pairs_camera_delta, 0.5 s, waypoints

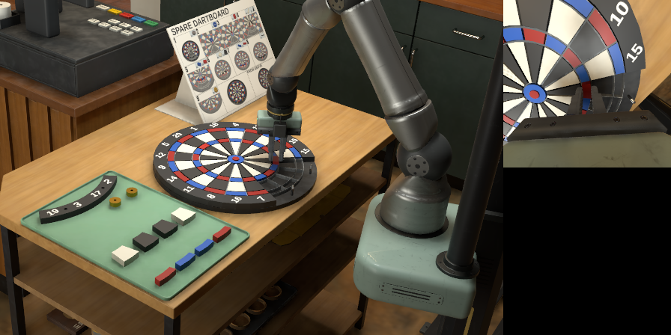R 64 -31 2021, -6 86 50, 100 4 5, 15. Base. Camera 1029, 7 -86 -50

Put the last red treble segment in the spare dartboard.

position x=+0 y=+2 z=+1 grip=+15 | base forward=+0 left=+0 turn_left=+0.0
